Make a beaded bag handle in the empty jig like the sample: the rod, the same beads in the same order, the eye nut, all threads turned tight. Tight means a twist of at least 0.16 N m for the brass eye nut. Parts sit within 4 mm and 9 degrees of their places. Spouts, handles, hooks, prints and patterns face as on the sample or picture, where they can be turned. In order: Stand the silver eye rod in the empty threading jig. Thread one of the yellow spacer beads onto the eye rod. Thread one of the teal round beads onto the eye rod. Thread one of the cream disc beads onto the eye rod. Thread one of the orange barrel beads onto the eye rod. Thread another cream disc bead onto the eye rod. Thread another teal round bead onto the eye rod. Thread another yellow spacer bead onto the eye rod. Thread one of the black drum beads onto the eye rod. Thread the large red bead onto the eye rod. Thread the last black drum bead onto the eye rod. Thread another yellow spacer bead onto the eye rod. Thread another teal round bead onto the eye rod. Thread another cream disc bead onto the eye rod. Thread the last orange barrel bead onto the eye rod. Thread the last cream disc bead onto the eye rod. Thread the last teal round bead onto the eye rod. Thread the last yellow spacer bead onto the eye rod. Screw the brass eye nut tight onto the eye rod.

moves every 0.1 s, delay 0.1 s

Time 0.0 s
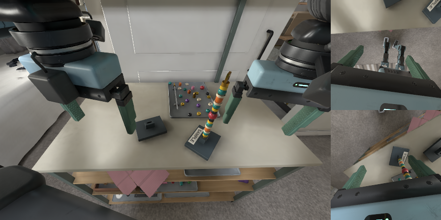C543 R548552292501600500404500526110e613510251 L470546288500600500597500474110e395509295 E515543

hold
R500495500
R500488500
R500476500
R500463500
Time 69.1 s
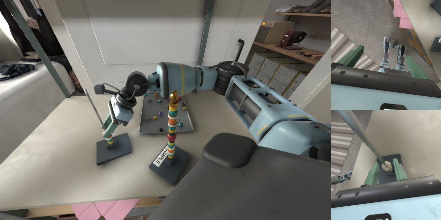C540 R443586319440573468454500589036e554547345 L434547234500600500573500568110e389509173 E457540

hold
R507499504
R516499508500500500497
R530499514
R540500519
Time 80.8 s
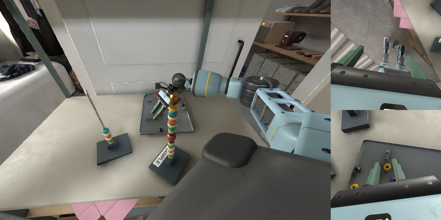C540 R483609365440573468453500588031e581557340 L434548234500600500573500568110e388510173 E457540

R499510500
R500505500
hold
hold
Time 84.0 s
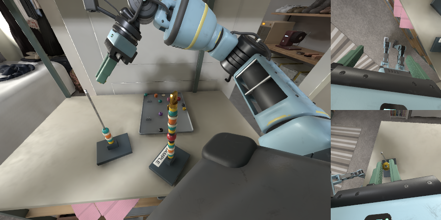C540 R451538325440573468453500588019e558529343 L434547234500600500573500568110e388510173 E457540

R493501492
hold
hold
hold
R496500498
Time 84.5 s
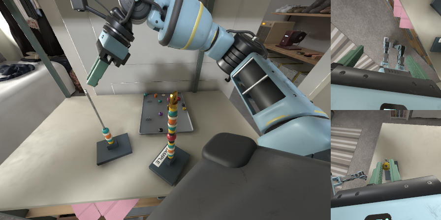C540 R449538322439573468454500589019e554528343 L434547234500600500573500568110e388510173 E457540

R491500496
R487501494
R487502494
R491504496
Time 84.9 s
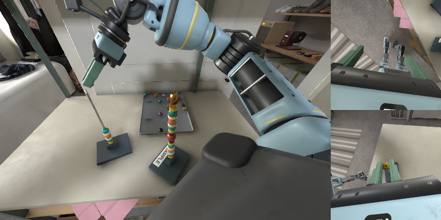C540 R445538320440573468453500588019e550527343 L434547234500600500573500568110e388510173 E457540

R496506498
R499508499
R500509499
R500511499
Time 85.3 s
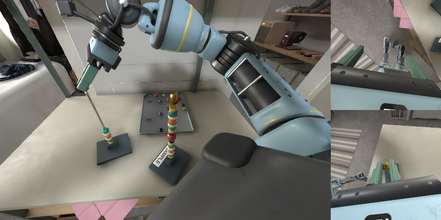C540 R443541319439573468453500589019e549528343 L434547234500600500573500568110e388510173 E457540

R500515500
R500525500
R500534500
R500541500e507515503
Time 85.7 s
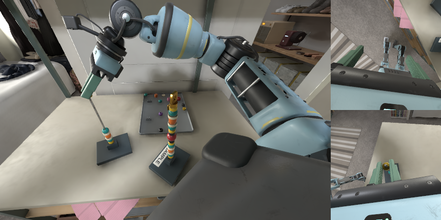C540 R443548319440573468454500589019e550531344 L434547234500600500573500568110e388510173 E457540

R500546500
R501546500
R501543500
R501537500
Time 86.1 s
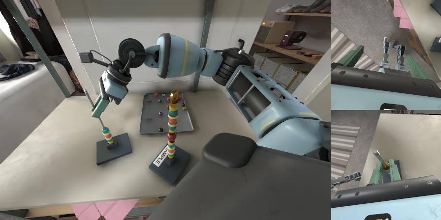C540 R443566319439573468453500589019e553539345 L434547233500600500573500568110e389509173 E457540

R500529499
R500518500
R500512500500500499513
hold
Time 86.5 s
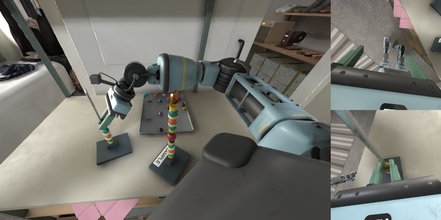C540 R443579319439573468453500589019e554545345 L434547233500600500573500568110e389509173 E457540

R500502500500500500500
hold
hold
hold
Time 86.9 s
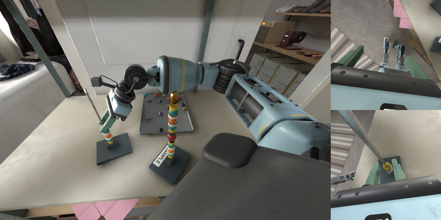C540 R443580319440573468453500589032e554545345 L434547233500600500573500568110e389509173 E457540

R507500504
R515499508500500500495
R527499515e527498498
R535499522
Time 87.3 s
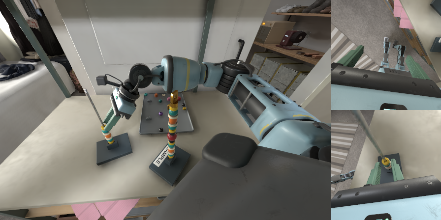C540 R447580321440573468453500588027e557546345 L434547234500600500573500568110e389510173 E457540

R539502530
R540509533
R538508536
R538509537
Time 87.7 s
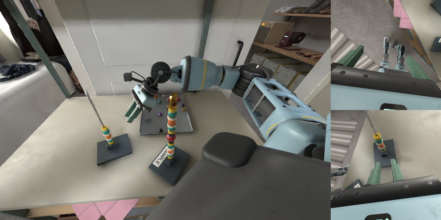C540 R463583335439573468453500589027e573548343 L434549234500600500573500568110e388510173 E457540

R538509537
R538509537
R538509537
R538509537
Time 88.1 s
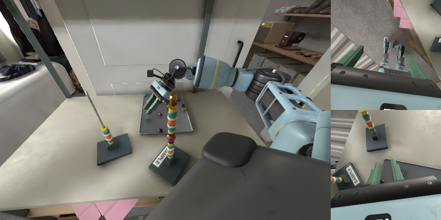C540 R480587351439573468453500588027e585550340 L434548234500600500573499568110e388510174 E457540

R538509537
R538510537
R538509537
R538509537501500499500e505498498
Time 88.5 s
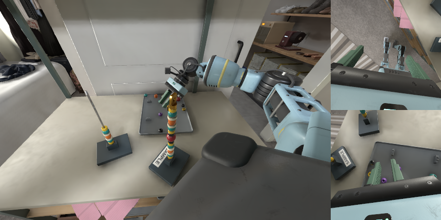C540 R496591367439573468453500588027e591552337 L434548234500600500573500568110e388510174 E457540

R538509537e501498500
R538509537e497501502
R538509537
R536511535
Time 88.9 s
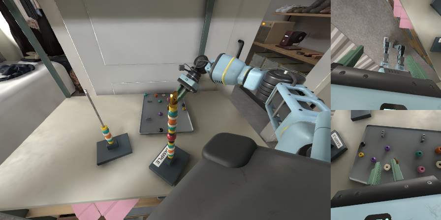C540 R513594383440573468453500588027e592550337 L434547234500600500573500568110e388509173 E457540

R529515528
R520521519
R511522511
R504518504
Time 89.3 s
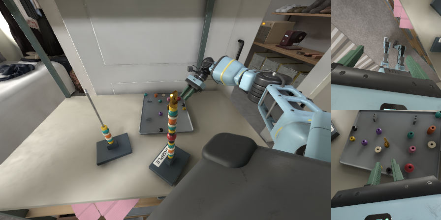C540 R524602394439573468453500588027e586554339 L434547234500600500573500568110e389509173 E457540

R501510501
hold
hold
R499500500500502500500
R499501500500505500500
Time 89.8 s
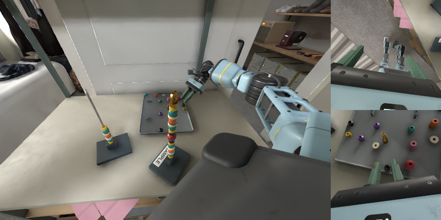C540 R524604394440573468453500588027e585554339 L434547234500600500573500568110e389509173 E457540

R500501500500509500500
R500501501500512500500
R500500501500514500500
R499501500500515500500
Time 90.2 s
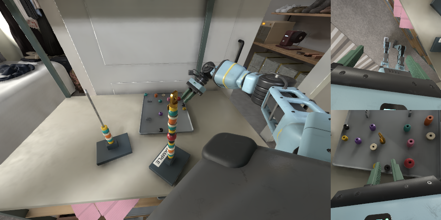C540 R524605394436573476464500593027e591554337 L434547234500600500573500568110e388510173 E457540

R500501501500515500500
R500501501500513500500
R500501501500510500500
R500501500500507500500
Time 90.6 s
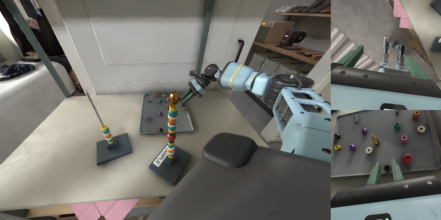C540 R524605395433573490485500599027e598552333 L434547234500600500573500568110e388510173 E457540

hold
hold
hold
R500504500
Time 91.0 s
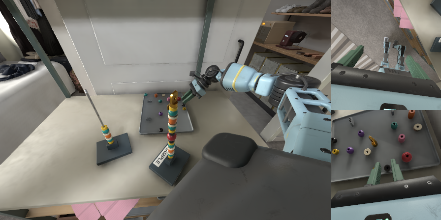C540 R524605395432573494491500600027e600552332 L434547234500600500573500568110e388510173 E457540

R500509499
R500512499
R500513499
R500512499
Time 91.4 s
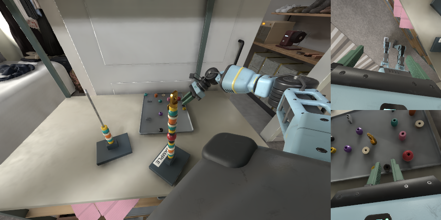C540 R524609395432573494491500600027e600553332 L434547234500600500573500568110e389509173 E457540

R500509500
R500505500
hold
hold
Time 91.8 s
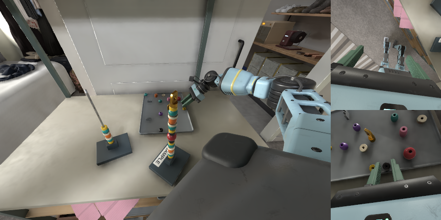C540 R524613394432573494491500600027e600554332 L434547234500600500573500568110e389509173 E457540

R500500500500500500488
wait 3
R500500500500500500494
hold
hold
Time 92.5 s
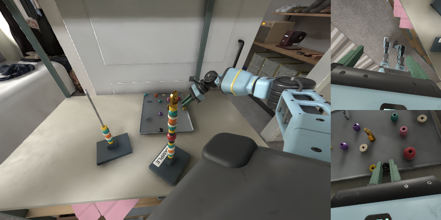C540 R524613394432573494491500600019e600554332 L434547234500600500573500568110e389509173 E457540

R499492500
R499482499
R496470496
R492461492500499500500
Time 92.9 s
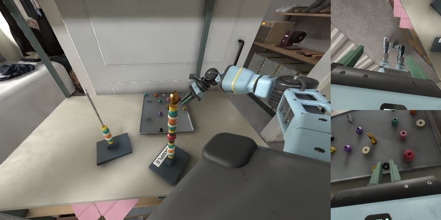C540 R524608394432573494491500600019e600553332 L434547234500600500573500568110e389509173 E457540

R483460483500497500500
R474463476500495501500
R469467471500494501500e499491502
R467469469500494500500
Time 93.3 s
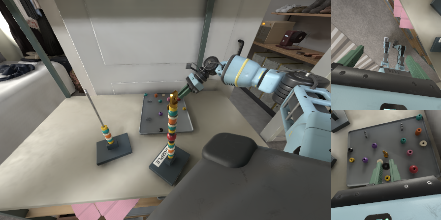C540 R516591386432573491486500599019e602550331 L434547234500600500573500568110e388510173 E457540

R466469468500494500500
R466470468499494500500
R466469469499495501500
R466470469500495500500
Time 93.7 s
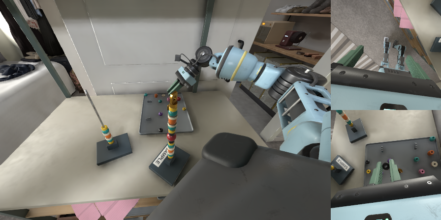C540 R501578372434573485478500597019e600547333 L434547234500600500573500568110e388510173 E457540

R466469468500494500500
R466469468500494500500
R467470469499494501500e477491511
R466469469500494501500e475488511
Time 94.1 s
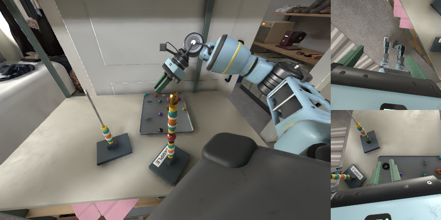C540 R487565358435573480470500595019e592545337 L434547234500600500573500568110e388510173 E457540

R467469469500494500500e471487511
R467470469500495500500e470487510
R466468469500495501500
R467470469500494500500
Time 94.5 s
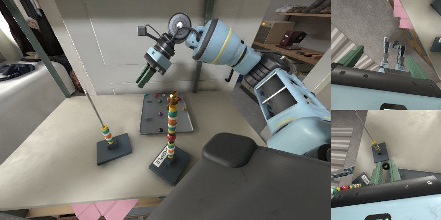C540 R473551345437573474462500593019e580540341 L434547234500600500573500568110e388510173 E457540

R466471468499494500500
R466473469499495500500
R466481468500496501500
R468489470e469488500
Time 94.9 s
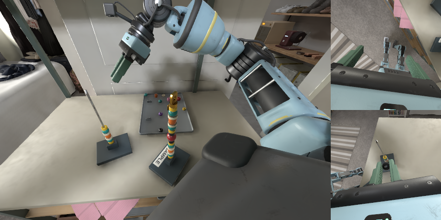C540 R458539331439573469454500589019e564534344 L434547234500600500573500568110e388510173 E457540

R475496477500499500500e477491499
R483500485e486495499
R492502492e494497499
R498500498e499500500
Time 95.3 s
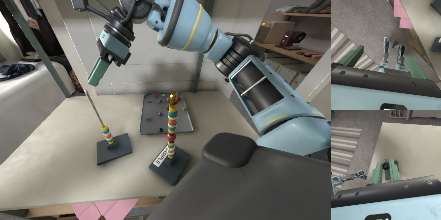C540 R449538322440573468453500588019e554530343 L434547234500600500573500568110e389510173 E457540

Re500500500
hold
R500502500500500500500
hold
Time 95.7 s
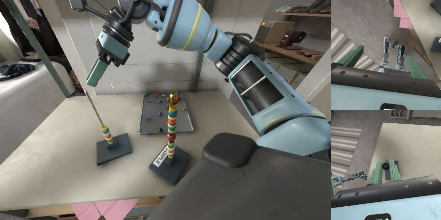C540 R449538322440573468453500588019e553529343 L434547234500600500573500568110e388510173 E457540

R496500498
R492501496
R488502494
R488502494
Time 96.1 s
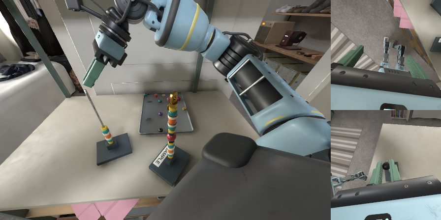C540 R446538320440573468453500588019e552529343 L434547234500600500573500568110e388510173 E457540

R492504496
R496506498
R499507499
R499508499
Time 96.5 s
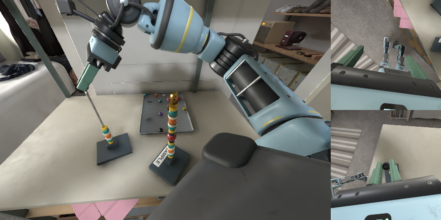C540 R443540319440573468453500588019e549529343 L434547234500600500573500568110e388510173 E457540

R499513499
R500519499
R501531500
R500543501
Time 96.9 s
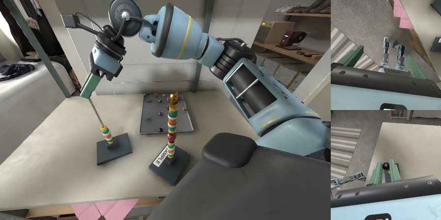C540 R443547318439573468453500588019e550532344 L434547234500600500573500568110e388510173 E457540

R500551500
R500552500e507521502
R501545500e506517501
R501537500e505515501
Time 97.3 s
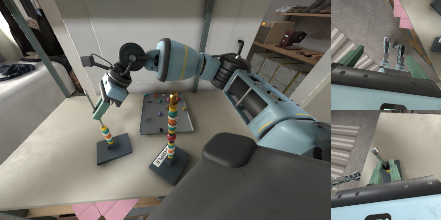C540 R443568319440573468453500588019e552542345 L434548234500600500573500568110e388510173 E457540

R501527499e501511500
R500515500500500500513
R499505500
R500504500
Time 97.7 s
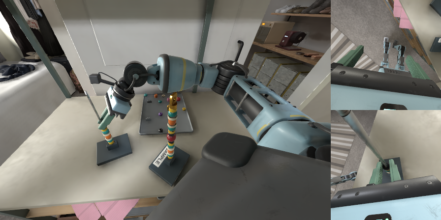C540 R443579319439573468453500588026e553547345 L434548234500600500573500568110e388510173 E457540

hold
hold
R500500500
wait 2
R506499503
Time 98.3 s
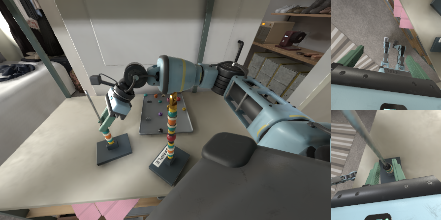C540 R443579319439573468453500588032e553547345 L434548234500600500573500568110e388510173 E457540

R514499508500500500508
R525499515
R533499521500501500500
R536502530500503500500
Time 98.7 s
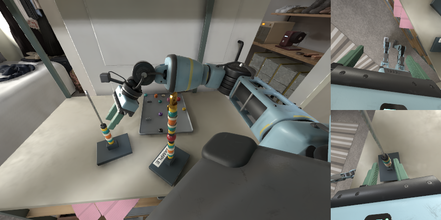C540 R450578324439573468454500589040e559548345 L434548234500600500573499568110e388510173 E457540

R534506536500504500500
R532509540500505499500
R531509541500506499500
R531509541500506500500e526500493
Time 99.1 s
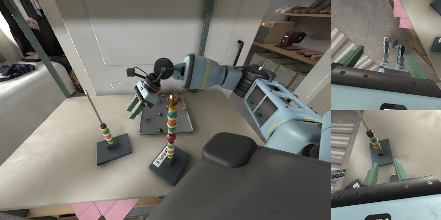C540 R465581339438573473459500591040e574549343 L434548234500600500573499568110e388510173 E457540

R531509541500505500500e523499493
R531509541500505500500
R532509541500506500500
R532510540500506500500
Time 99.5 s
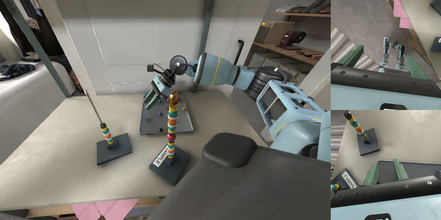C540 R480585359435573478468500595040e587550339 L434547234500600500573500568110e388510173 E457540

R531509541500506500500
R531509541500505499500
R531509541501505499500
R532509541501506500500
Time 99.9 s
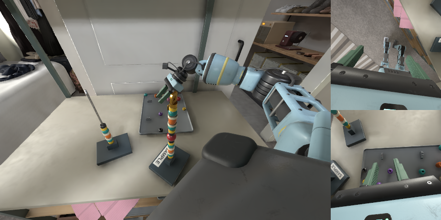C540 R492588375434573482475500597040e590551338 L434547234500600500573500568110e388510173 E457540

R532509541500506500500
R532509541500506500500e497499502
R531509541500506500500
R531509541501506499500
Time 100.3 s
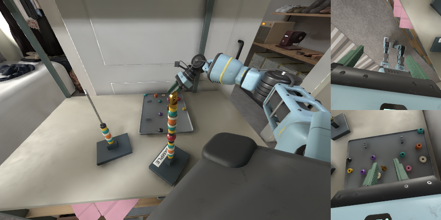C540 R505592393432573488483500599040e591551337 L434547234500600500573500568110e388510173 E457540

R529511538500505499500
R523515530500504500500
R516521521501503500500
R509521512
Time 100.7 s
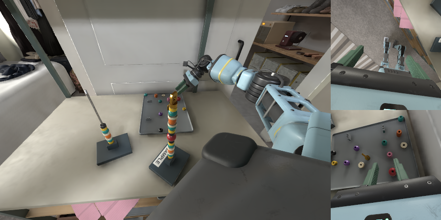C540 R516598407432573493490500599040e585553339 L434548234500600500573500568110e388510173 E457540

R503517505
R500509501
R500503500
hold
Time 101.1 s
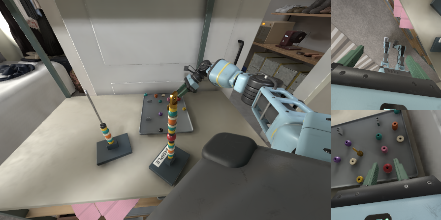C540 R517604409432573494490499600040e583556340 L434548234500600500573500568110e388510173 E457540

hold
R500505500
R499510500
R499515499
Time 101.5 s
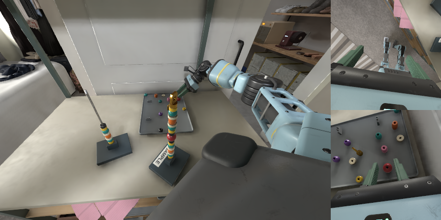C540 R518605409432573494490499600040e583556340 L434548234500600500573500568110e388510173 E457540

R500517499
R500515500
R500510500
hold
